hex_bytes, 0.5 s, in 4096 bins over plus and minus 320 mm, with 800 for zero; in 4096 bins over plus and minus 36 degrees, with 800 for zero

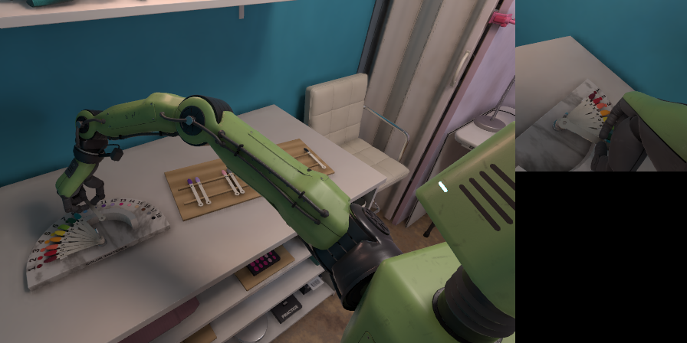R -400 571 524, 7 99 9, -74 12 -66, 0, tips 17 35 106, 19 55 108, 6 44 70, -10 41 63. Base. Camera 659, 3 64 77, 100 -4 0

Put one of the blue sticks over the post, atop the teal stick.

800800800800800800FFF800800800800800800800800800800800800835800800
